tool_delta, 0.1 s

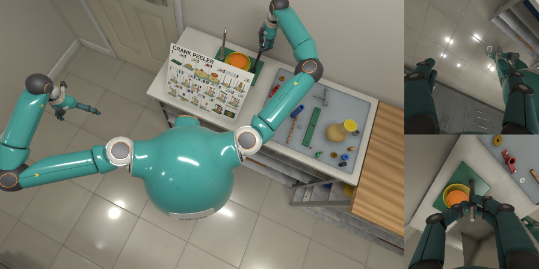R 297 906 740, -1 100 1, 31 1 -95, 4, tips 0 -13 145, 12 8 146, -12 8 146. L -510 854 358, 0 100 0, 100 0 10, 126, tips 0 75 145, 12 -74 147, -12 -74 147. Base. Camera 1131, 0 95 30, 100 0 0

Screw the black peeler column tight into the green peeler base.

R500501500500500555496t500515493i500490496m500492496 L500500500 B500500500
